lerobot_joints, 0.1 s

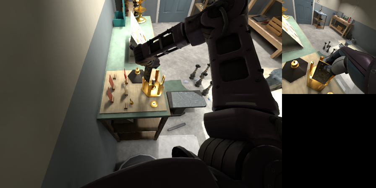R joints 108 31 -136 99 61 -73 159, 573 -219 269, 33 9 -94, 26 -96 0, 0, tips 13 34 103, 20 43 105, 5 43 105, -8 34 48, -18 34 43. Torso joints 810. Base. Head -18 56. Camera 119 -24 718, 53 -17 -83, -31 -95 0
{"j1.pos": 108.1, "j2.pos": 30.9, "j3.pos": -136.3, "j4.pos": 98.5, "j5.pos": 61.3, "j6.pos": -72.5, "j7.pos": 158.5, "grip.pos": 0, "thumb_x.pos": 13.1, "thumb_y.pos": 34.4, "thumb_z.pos": 103.4, "index_x.pos": 20.0, "index_y.pos": 43.0, "index_z.pos": 105.3, "middle_x.pos": 5.4, "middle_y.pos": 43.0, "middle_z.pos": 104.9, "ring_x.pos": -8.2, "ring_y.pos": 34.1, "ring_z.pos": 47.7, "little_x.pos": -18.0, "little_y.pos": 33.8, "little_z.pos": 43.5, "t1.pos": 809.5, "forward.pos": 0.0, "left.pos": 0.0, "turn_left.pos": 0.0, "pan.pos": -17.9, "tilt.pos": 56.1}

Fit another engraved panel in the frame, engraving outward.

{"j1.pos": 107.9, "j2.pos": 31.3, "j3.pos": -136.2, "j4.pos": 98.5, "j5.pos": 61.0, "j6.pos": -72.0, "j7.pos": 158.6, "grip.pos": 0, "thumb_x.pos": 18.9, "thumb_y.pos": 68.2, "thumb_z.pos": 81.7, "index_x.pos": 15.2, "index_y.pos": 24.9, "index_z.pos": 94.7, "middle_x.pos": 3.1, "middle_y.pos": 26.1, "middle_z.pos": 93.4, "ring_x.pos": -8.2, "ring_y.pos": 34.2, "ring_z.pos": 47.5, "little_x.pos": -17.8, "little_y.pos": 33.8, "little_z.pos": 43.5, "t1.pos": 809.5, "forward.pos": 0.2, "left.pos": -0.1, "turn_left.pos": 0.0, "pan.pos": -17.8, "tilt.pos": 56.1}
